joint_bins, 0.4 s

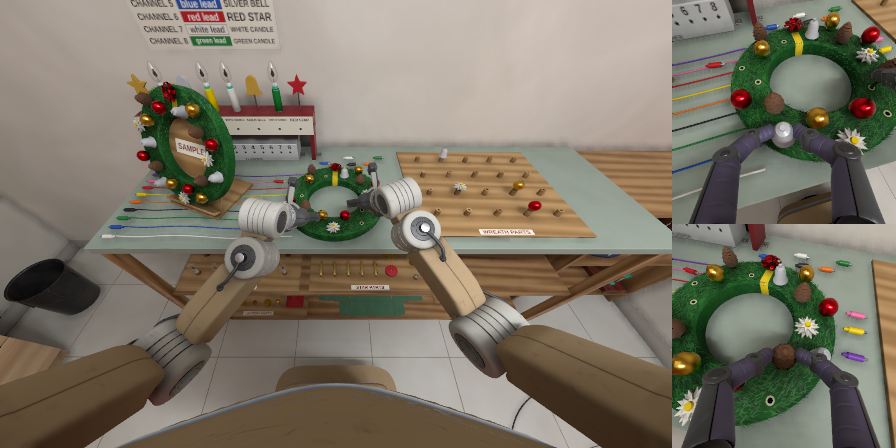R joints 31 -4 -30 88 8 -73 101, 574 -81 76, 69 16 -71, 22 -97 0, 22, tips 0 -19 145, 0 19 146. L joints 25 0 -37 101 24 -77 92, 527 91 72, 69 -16 -71, -22 -98 0, 15, tips 0 16 145, 0 -16 146. Torso joints 477. Base. Head 0 50. Camera 100 0 541, 64 0 -77, 0 -100 0

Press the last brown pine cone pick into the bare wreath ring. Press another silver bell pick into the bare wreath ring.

127 128 127 127 129 131 128 15 128 128 128 128 128 128 126 127 129 126 127 131 127 2 128 128 128 128 128 128 128 128 128 128 128 128
